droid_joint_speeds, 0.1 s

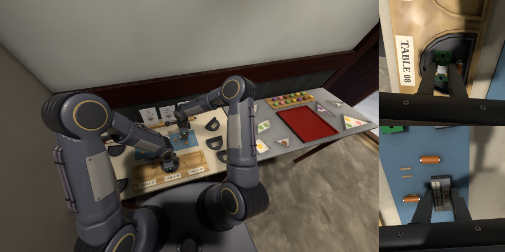R joints 0 54 16 94 -47 47 -43, 495 -100 23, 0 0 -100, 100 0 0, 27. L joints -31 48 2 123 -44 27 -16, 315 19 27, 0 0 -100, 100 -1 0, 18. Torso joints 525. Base. Camera 45 -20 727, 58 -16 -80, -26 -97 0

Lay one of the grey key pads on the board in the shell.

[-0.01, -0.09, 0.04, 0.02, 0.05, 0.08, -0.03, 0.80, 0.05, -0.17, 0.12, 0.02, 0.10, 0.17, -0.08, 0.74, 0.001, 0.000, 0.000, 0.00]
